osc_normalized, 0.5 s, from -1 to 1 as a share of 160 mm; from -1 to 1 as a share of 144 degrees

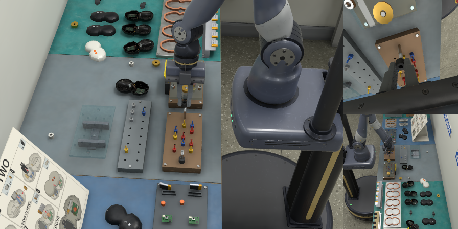R 319 54 898, 1 29 -96, -100 3 0, 16. Base. Camera 313 1020 1902, 3 -67 -74, -100 -5 0

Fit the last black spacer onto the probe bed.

[-0.018, 0.000, -0.026, 0.000, 0.000, 0.000, 1.00, 0.000, 0.000, 0.000]
